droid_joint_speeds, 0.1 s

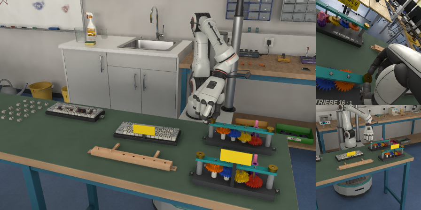R joints -27 -20 128 -51 59 51, 477 120 943, 0 0 -100, 93 -36 0, 11, tips 24 43 155, 25 90 157, 9 61 105, -14 57 93, -30 55 85. Torso joints 361. Base. Camera 1560 249 1513, -86 -30 -41, -32 95 0

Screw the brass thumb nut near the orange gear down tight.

[0.00, 0.00, 0.00, 0.00, 0.00, 0.00, 1.00, 0.006, 0.082, -0.028, 0.014, -0.068, -0.027, 0.001, 0.009, -0.033, 0.001, 0.002, -0.032, 0.004, 0.005, -0.029, 0.000, 0.000, 0.000, 0.00]
